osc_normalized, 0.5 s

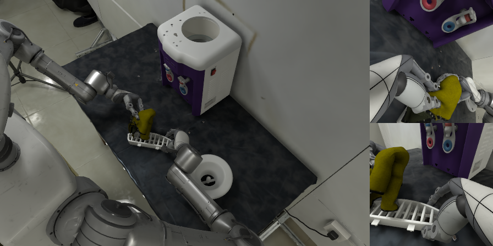R 481 -26 28, -21 53 -82, 93 36 0, 40, tips 14 21 134, 25 79 136, 7 77 135, -11 72 131. L 480 107 107, -33 -93 -14, -79 19 59, 6, tips 15 -30 136, 27 -50 134, 7 -56 138, -11 -49 130. Base. Camera 100 -424 1088, 41 32 -85, 64 -77 1

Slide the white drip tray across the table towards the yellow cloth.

[0.000, 0.000, 0.000, 0.000, 0.000, 0.000, 0.51, 0.000, 0.000, 0.000, 0.000, 0.000, 0.000, 0.000, 0.000, 0.000, 0.000, 0.000, 0.000, 0.000, 0.000, 0.000, 0.000, 0.000, 0.000, 1.00, -0.003, 0.024, 0.009, 0.004, -0.014, 0.004, -0.001, -0.009, 0.004, 0.000, -0.009, 0.002, 0.000, 0.000, 0.000]
